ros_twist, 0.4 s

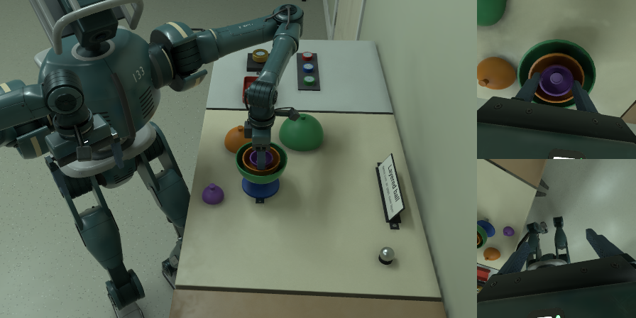R 314 -159 338, 0 0 -100, 0 -100 0, 110. L 312 289 117, 1 1 -100, 76 -65 0, 63. Base. Camera 1031 -317 1039, -57 42 -70, 61 80 -2

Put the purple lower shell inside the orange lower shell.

right_twist: {linear: {x: 0.000, y: 0.000, z: 0.000}, angular: {x: 0.00, y: 0.00, z: 0.00}}
right_gripper: {position: 0.110}
left_twist: {linear: {x: 0.000, y: 0.001, z: -0.005}, angular: {x: 0.00, y: 0.00, z: 0.00}}
left_gripper: {position: 0.073}
cmd_vel: {linear: {x: 0.000, y: 0.000}, angular: {z: 0.000}}
